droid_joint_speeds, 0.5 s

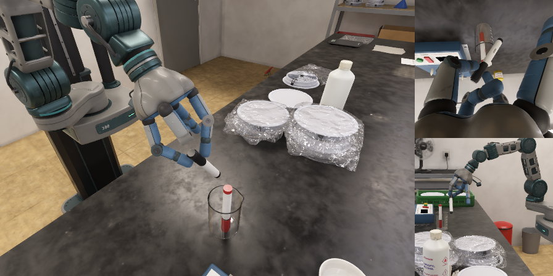R joints 57 -64 11 100 0 32 -39, 668 -77 201, 60 7 -80, 54 70 47, 15, tips 0 -27 157, 126 0 136, 0 7 157, 23 0 98. Torso joints 514. Camera 879 -315 465, -50 63 -59, 78 62 -1

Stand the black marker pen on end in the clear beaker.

[-0.38, -0.18, 0.03, 0.04, 0.95, -0.23, -1.02, 1.00, 0.000, 0.000, 0.000, 0.000, 0.000, 0.000, 0.000, 0.000, 0.000, 0.000, 0.000, 0.000, 0.000]
